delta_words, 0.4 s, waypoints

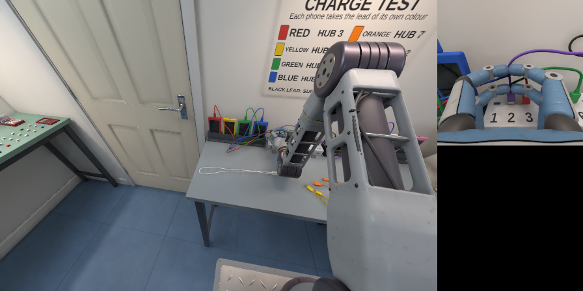R 324 464 623, 16 -1 99, 99 2 -16, 0, tips 18 -9 131, 18 5 131, -18 8 130, -18 -8 130. Base. Head 9 42. Camera 1415, 0 67 74, 100 0 0

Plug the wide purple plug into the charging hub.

R down 11 tipaway 0t500505497i500491495m500494497r500506497 B500500500 E500500
